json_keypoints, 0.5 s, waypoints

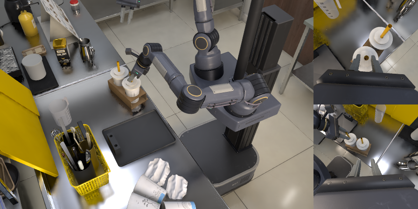R 418 -419 1136, 40 36 -84, 68 -74 0, 30. L 493 -192 970, 39 -35 -85, -67 -74 0, 32. Base. Camera 831 863 2009, -27 -60 -75, -90 43 -2
{"right": {"points": [370.5, -462.8, 1237.0, 401.5, -400.7, 1136.0, 435.2, -437.5, 1136.1]}, "left": {"points": [446.3, -149.8, 1072.2, 475.1, -211.3, 969.9, 510.4, -172.5, 970.0]}, "base": [0.0, 0.0, 0.000]}

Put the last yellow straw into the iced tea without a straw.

{"right": {"points": [370.4, -462.9, 1237.0, 401.3, -400.9, 1135.9, 435.1, -437.7, 1136.0]}, "left": {"points": [417.2, -99.8, 1144.9, 437.0, -171.5, 1042.6, 490.6, -112.8, 1042.7]}, "base": [0.1, -0.1, 0.000]}
